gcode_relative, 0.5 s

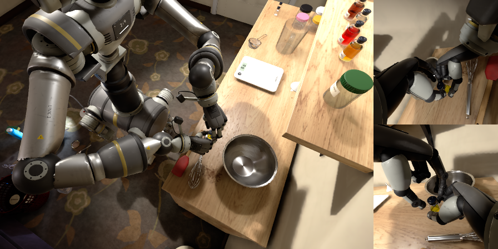R 602 -110 121, 9 81 -58, 99 -10 2, 5, tips 13 27 104, 14 52 105, 6 38 53, -9 36 47, -18 35 42. L 601 -113 159, 7 -1 -100, -82 57 -6, 27, tips 13 -20 105, 20 -59 105, 5 -59 105, -8 -34 56, -18 -33 50. Camera 660 -403 769, -22 40 -89, 88 47 0

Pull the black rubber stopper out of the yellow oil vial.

T1 G91 G1 X0.0 Y0.0 Z0.0 A0.0 B0.0 C0.0 S0.0
T2 G91 G1 X0.2 Y0.3 Z-5.9 A0.0 B0.0 C0.0 S27.6
